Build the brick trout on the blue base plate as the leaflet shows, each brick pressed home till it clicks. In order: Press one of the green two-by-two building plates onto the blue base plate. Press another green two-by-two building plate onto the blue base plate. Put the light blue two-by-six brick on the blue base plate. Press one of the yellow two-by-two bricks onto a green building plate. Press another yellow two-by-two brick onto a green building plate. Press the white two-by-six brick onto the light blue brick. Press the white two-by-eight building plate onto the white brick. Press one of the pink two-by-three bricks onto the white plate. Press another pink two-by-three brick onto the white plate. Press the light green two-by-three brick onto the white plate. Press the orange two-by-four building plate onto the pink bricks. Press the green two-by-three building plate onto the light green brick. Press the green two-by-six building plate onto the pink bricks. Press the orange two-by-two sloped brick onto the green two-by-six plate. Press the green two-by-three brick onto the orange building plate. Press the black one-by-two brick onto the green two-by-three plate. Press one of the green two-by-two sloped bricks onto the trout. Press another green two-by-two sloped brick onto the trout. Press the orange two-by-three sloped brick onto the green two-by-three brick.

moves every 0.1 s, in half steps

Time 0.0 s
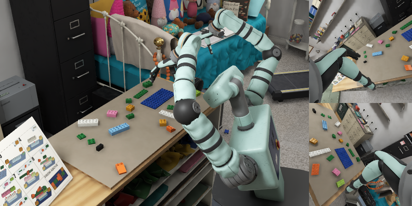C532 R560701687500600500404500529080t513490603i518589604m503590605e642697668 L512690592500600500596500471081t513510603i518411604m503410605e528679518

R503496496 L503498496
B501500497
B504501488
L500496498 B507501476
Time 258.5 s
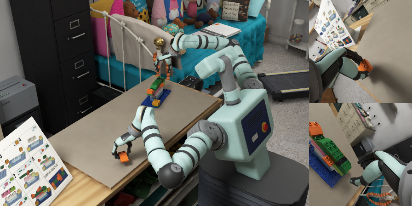C532 R514741715501600503404500529046t513510604i520568605m505569605e607714727 L468760561500600500594500535027t513480604i520440605m506440605e513733502

R527514550498472500500 L530468604500518500500e426434563
R527518550498470500500 L530468604500518500500
R527522550498470502500 L530468604502516500500
R527526548498472502500e522526511 L531470602502516498500
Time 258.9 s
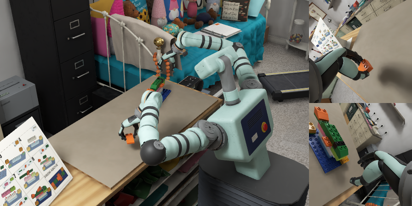C532 R520746728500600501400500504046t513510604i520568605m505569605e614721731 L475753587499600500598501521027t513480604i520440605m506440605e498719517

R524524542498476500500e515520507 L532470604500518498500
R520520534500480500500e507518505 L532472604502518500500
R513516525500486500500 L530474604502516500500e472446600
R509508514500490500500 L528472604502516500500e480450600
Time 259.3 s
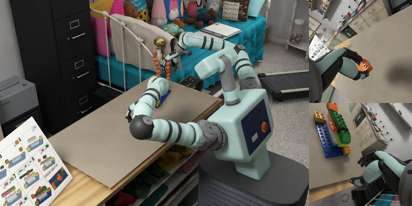C532 R524751735500600500401500490046t513510604i520568605m505569605e618724732 L481748607500600499600500510027t513480604i520440605m506440605e489706539

R507500505 L531472602502518500500
L531476602502518498500
R500498498500500500500 L528476604502518498500
L528478605502518500500
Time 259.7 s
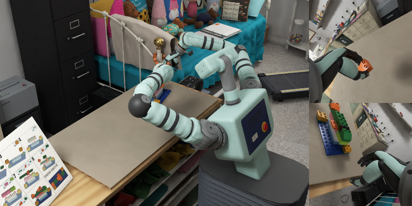C532 R524752737500600500401500486046t513510604i520568605m505569605e618725732 L488743633501600499600499495027t513480604i520440605m506440605e488698561

L530478606504518501500
L530478604504518501500
L529478602504518501500e510510596
L528482604504518501500e513518596
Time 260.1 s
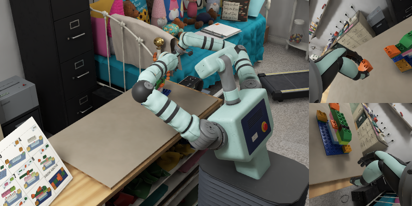C532 R524752737500600500401500486046t513510604i520568605m505569605e618725732 L494738657500600499598500482027t513480604i520440605m506440605e491696582

R501496496 L528488604502518500500e518522593
L528492605502518500500e522528592
L528498605504518501500e527534591
L527502601504518501500e530540585
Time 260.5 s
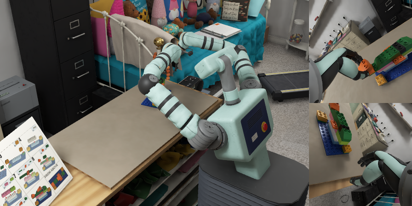C532 R524752737500600500401500486046t513510604i520568605m505569605e618725732 L500737678501600499596499471027t513480604i520440605m506440605e497701603

L524502586504516503500e532538576
L517504569504512503500
L509510545504508501500
L504514521
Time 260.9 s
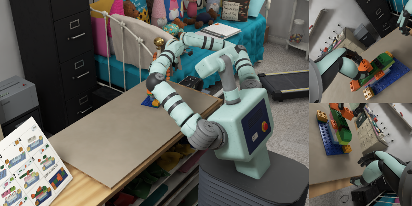C532 R524752737500600500401500486046t513510604i520568605m505569605e618724732 L506740697501600499592499461027t513480604i520440605m506440605e504707617

L501506506
hold
hold
L499496496502502500500
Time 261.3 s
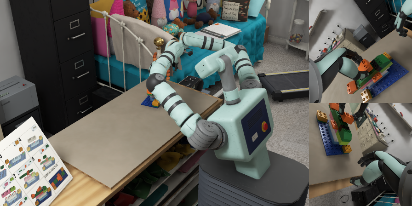C532 R524752737500600500401500486046t513510604i520568605m505569605e618724732 L506741698500600500592500460027t513480604i520440605m506440605e504708617

hold
L501498496
hold
hold
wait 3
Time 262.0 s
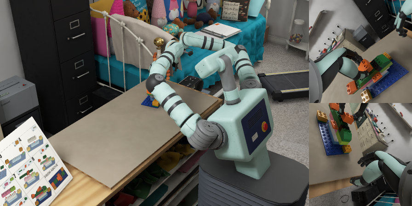C532 R524752737500600500401500486046t513510604i520568605m505569605e618724732 L506741698500600500591500459027t513480604i520440605m506440605e504708617

R499496496 L497498493t500488497i500506499m499507498
R499496494
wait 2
L501496496
hold
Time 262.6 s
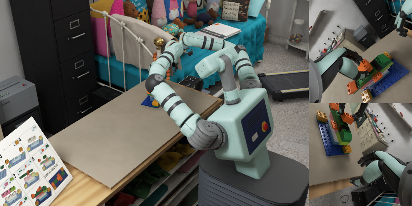C532 R524752736500600500401500486046t513510604i520568605m505569605e618724732 L505741698500600500591500459027t512480604i520440605m505441605e503708617

hold
L505502497498500502500
L509506498496500501500
L506504499496500501500
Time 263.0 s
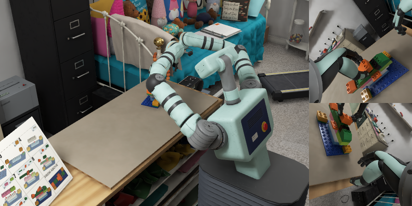C532 R524752736500600500401500486046t513510604i520568605m505569605e618724732 L506742698499600498591500459027t512480604i520440605m505441605e504708617

L500502498
L497502495
L497502495
hold
